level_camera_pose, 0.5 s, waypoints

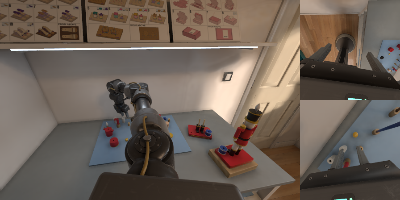R -202 543 760, 13 96 26, 89 1 -46, 39. L -403 132 -33, 0 100 0, 9 0 100, 110. Base. Head -85 28. Camera 636, 0 47 88, 100 0 0
R449636440513596526589501454039 L399533242500600500509500600110 B500500500 E500500

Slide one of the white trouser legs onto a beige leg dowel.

R442639446515595527587500450039
